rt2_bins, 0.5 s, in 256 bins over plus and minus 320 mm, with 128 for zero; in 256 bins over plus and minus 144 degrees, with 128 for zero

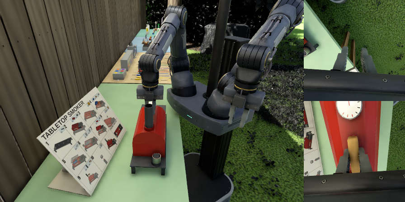R 431 76 222, 0 0 -100, -82 57 0, 17. L 273 391 297, 0 0 -100, -34 94 0, 26. Base. Camera 791 708 675, -44 -76 -48, -86 51 -1

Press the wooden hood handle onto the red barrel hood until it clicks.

0 128 128 128 128 128 128 188 128 128 128 128 128 128 195 128 128 128
